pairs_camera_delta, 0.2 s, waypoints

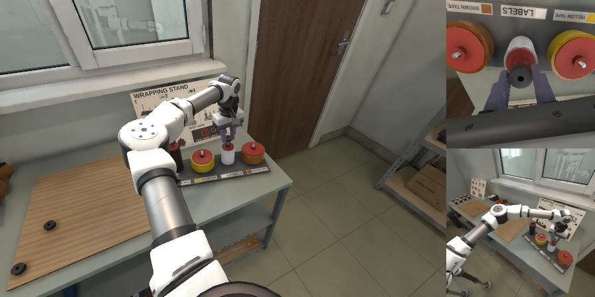R 20 -42 798, 1 73 68, -87 35 -36, 31. Base. Camera 661, 0 -74 -67

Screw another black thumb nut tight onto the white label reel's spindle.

position x=+0 y=+7 z=+6 rotation rx=+0.0 ry=+0.5 rz=+0.5 grip=-6 | base forward=+0 left=+0 turn_left=+0.0
